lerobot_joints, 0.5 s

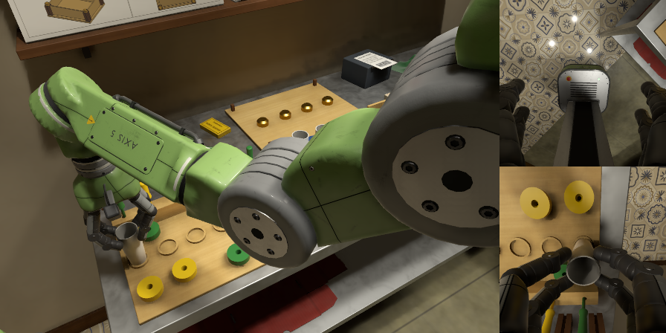R joints 9 18 17 68 134 128 75, 557 -274 90, 0 0 -100, 64 77 0, 23, tips 18 -19 146, 18 20 146, -18 20 146, -18 -18 146. L joints -31 -35 88 59 119 149 -120, 388 15 218, 0 0 -100, 0 -100 0, 126, tips 18 74 147, 18 -74 147, -18 -74 147, -18 74 147. Torso joints 807. Base. Camera 178 0 554, 34 -70 -63, -92 -39 -6
{"right_j1.pos": 9.0, "right_j2.pos": 17.5, "right_j3.pos": 16.8, "right_j4.pos": 67.6, "right_j5.pos": 134.4, "right_j6.pos": 127.6, "right_j7.pos": 75.3, "right_grip.pos": 18, "right_thumb_x.pos": 18.5, "right_thumb_y.pos": -19.4, "right_thumb_z.pos": 146.1, "right_index_x.pos": 18.4, "right_index_y.pos": 19.8, "right_index_z.pos": 146.5, "right_middle_x.pos": -18.4, "right_middle_y.pos": 20.2, "right_middle_z.pos": 146.1, "right_ring_x.pos": -18.4, "right_ring_y.pos": -17.9, "right_ring_z.pos": 146.0, "left_j1.pos": -30.7, "left_j2.pos": -34.6, "left_j3.pos": 88.3, "left_j4.pos": 59.3, "left_j5.pos": 119.2, "left_j6.pos": 148.7, "left_j7.pos": -120.1, "left_grip.pos": 100, "left_thumb_x.pos": 18.4, "left_thumb_y.pos": 74.0, "left_thumb_z.pos": 146.6, "left_index_x.pos": 18.4, "left_index_y.pos": -74.1, "left_index_z.pos": 146.5, "left_middle_x.pos": -18.4, "left_middle_y.pos": -74.1, "left_middle_z.pos": 146.5, "left_ring_x.pos": -18.4, "left_ring_y.pos": 74.1, "left_ring_z.pos": 146.5, "t1.pos": 807.4, "forward.pos": 0.0, "left.pos": 0.0, "turn_left.pos": 0.0}

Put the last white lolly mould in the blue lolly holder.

{"right_j1.pos": 9.2, "right_j2.pos": 16.3, "right_j3.pos": 20.9, "right_j4.pos": 68.9, "right_j5.pos": 129.9, "right_j6.pos": 134.5, "right_j7.pos": 70.6, "right_grip.pos": 0, "right_thumb_x.pos": 18.4, "right_thumb_y.pos": -0.7, "right_thumb_z.pos": 138.5, "right_index_x.pos": 18.4, "right_index_y.pos": -7.5, "right_index_z.pos": 133.9, "right_middle_x.pos": -18.4, "right_middle_y.pos": -6.0, "right_middle_z.pos": 134.4, "right_ring_x.pos": -18.4, "right_ring_y.pos": 7.4, "right_ring_z.pos": 134.4, "left_j1.pos": -30.7, "left_j2.pos": -34.6, "left_j3.pos": 88.3, "left_j4.pos": 59.3, "left_j5.pos": 119.2, "left_j6.pos": 148.7, "left_j7.pos": -120.1, "left_grip.pos": 100, "left_thumb_x.pos": 18.4, "left_thumb_y.pos": 74.0, "left_thumb_z.pos": 146.6, "left_index_x.pos": 18.4, "left_index_y.pos": -74.1, "left_index_z.pos": 146.5, "left_middle_x.pos": -18.4, "left_middle_y.pos": -74.1, "left_middle_z.pos": 146.5, "left_ring_x.pos": -18.4, "left_ring_y.pos": 74.1, "left_ring_z.pos": 146.5, "t1.pos": 807.4, "forward.pos": 0.1, "left.pos": 0.0, "turn_left.pos": 0.0}
